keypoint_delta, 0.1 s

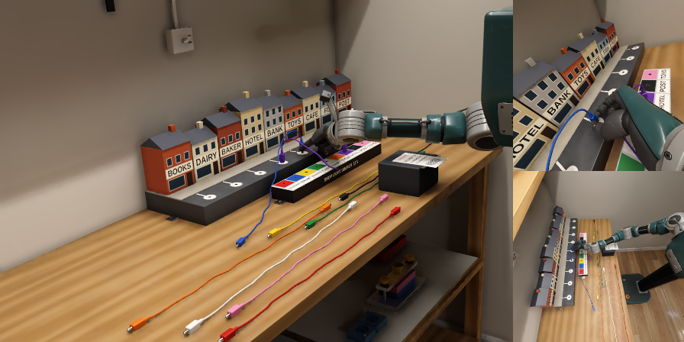R 99 480 1603, -77 52 37, 46 4 89, 0, tips 15 36 124, 17 56 125, 7 45 63, -10 43 55, -22 42 50. Base. Camera 550, -3 32 95, 100 8 0

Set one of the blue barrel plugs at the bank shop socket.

R499507500500502494504503502t504530486i505471485m500500500r500499500l500500500 B500500500
